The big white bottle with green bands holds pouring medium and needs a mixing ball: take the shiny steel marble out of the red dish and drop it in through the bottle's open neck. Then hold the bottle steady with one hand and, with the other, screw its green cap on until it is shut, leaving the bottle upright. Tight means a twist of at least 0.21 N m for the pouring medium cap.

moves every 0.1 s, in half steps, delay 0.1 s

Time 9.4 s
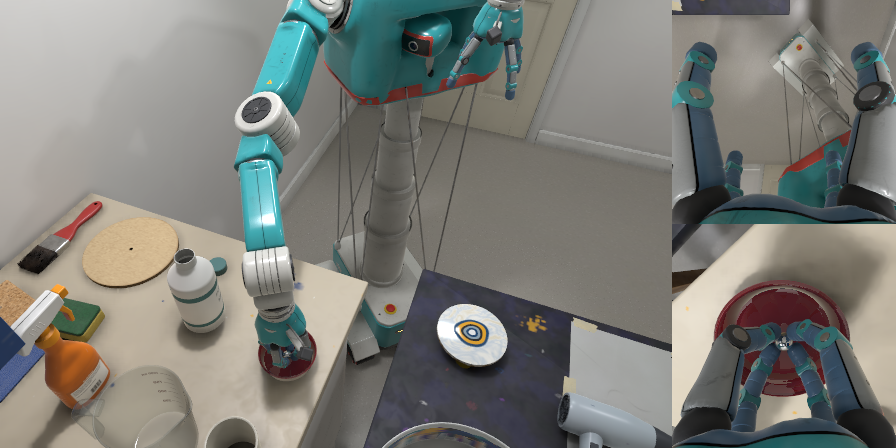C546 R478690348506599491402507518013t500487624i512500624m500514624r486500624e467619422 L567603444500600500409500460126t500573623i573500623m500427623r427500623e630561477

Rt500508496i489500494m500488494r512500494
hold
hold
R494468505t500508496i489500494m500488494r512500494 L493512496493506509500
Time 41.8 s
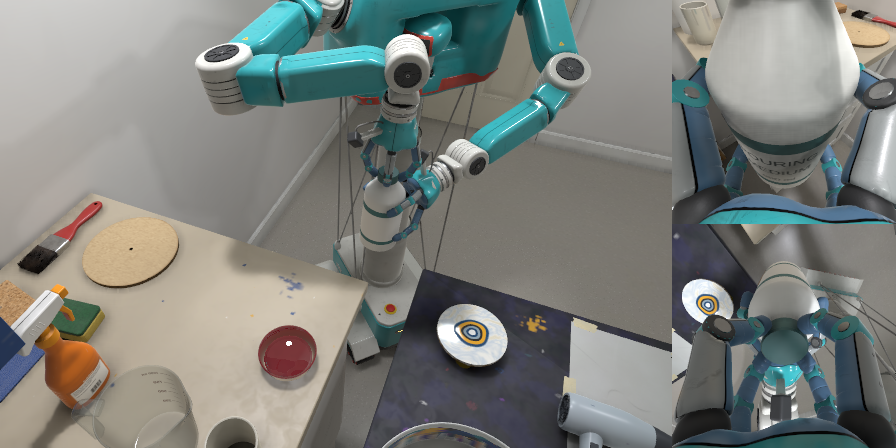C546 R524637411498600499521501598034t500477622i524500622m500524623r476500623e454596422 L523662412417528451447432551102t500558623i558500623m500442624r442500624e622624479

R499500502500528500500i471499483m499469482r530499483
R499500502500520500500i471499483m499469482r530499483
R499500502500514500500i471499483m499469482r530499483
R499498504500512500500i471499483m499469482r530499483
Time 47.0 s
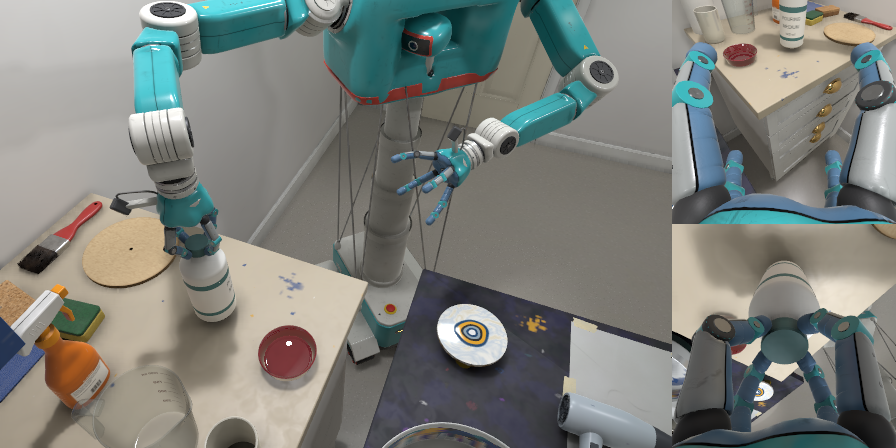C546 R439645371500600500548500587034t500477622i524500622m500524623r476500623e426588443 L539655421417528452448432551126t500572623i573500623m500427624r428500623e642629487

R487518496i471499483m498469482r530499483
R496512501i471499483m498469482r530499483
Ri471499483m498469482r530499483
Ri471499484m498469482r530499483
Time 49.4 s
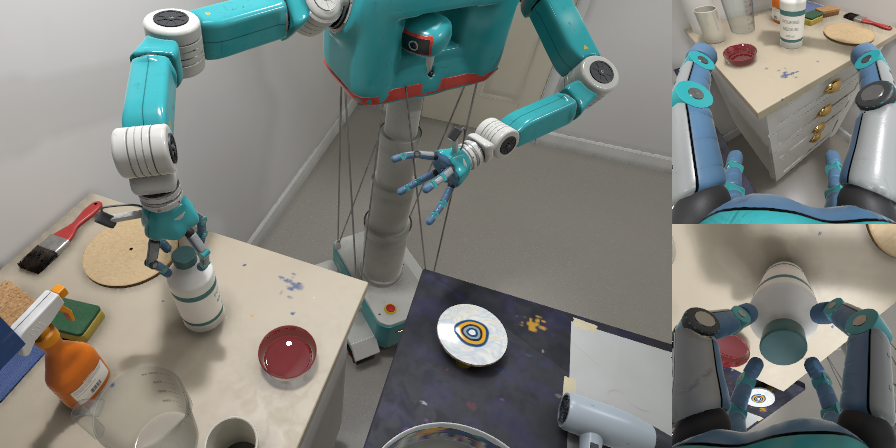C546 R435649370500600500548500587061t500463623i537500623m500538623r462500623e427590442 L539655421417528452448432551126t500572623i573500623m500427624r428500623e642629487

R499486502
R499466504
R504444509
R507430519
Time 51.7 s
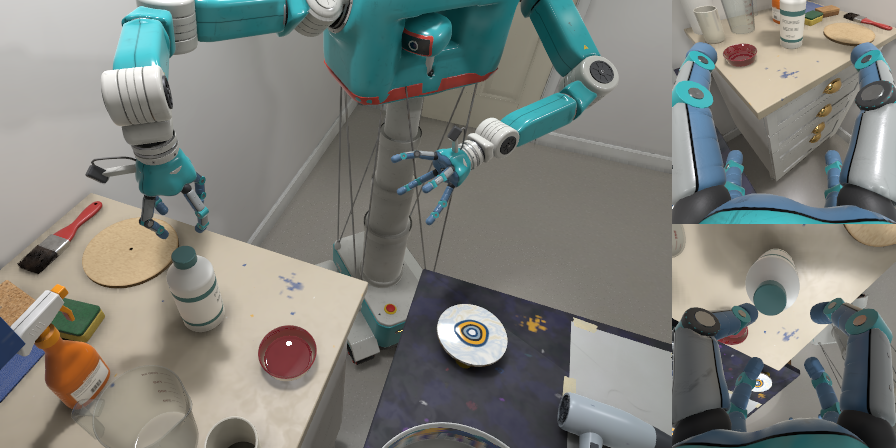C546 R437631374500600501549499587061t500463623i537500623m500538623r462500623e425582446 L539655421417528452448432551126t500572623i573500623m500427624r428500623e642629487

done
